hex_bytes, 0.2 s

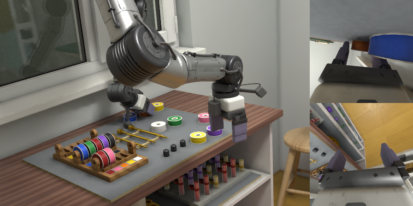R 150 481 1165, 0 100 -1, 44 -1 -90, 94. L -98 593 1736, 43 64 63, -82 0 57, 60. Camera 628, -3 31 95, 100 10 0

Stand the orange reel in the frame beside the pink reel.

80080080080080080000081080080F8008008005D1
